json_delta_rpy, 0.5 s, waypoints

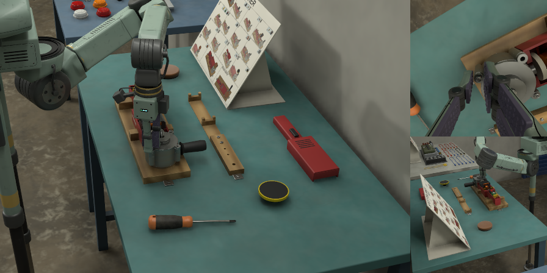R 455 -234 103, 0 0 -100, 46 89 0, 15. Base. Camera 178 -1494 974, 26 79 -55, 95 -30 3

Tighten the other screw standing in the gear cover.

{"arm": {"position": {"x": 1.0, "y": -6.0, "z": 0.4}, "rotation": {"roll": -0.2, "pitch": 0.0, "yaw": 68.5}}, "base": {"forward": -0.1, "left": 0.1, "turn_left": 0.0}}
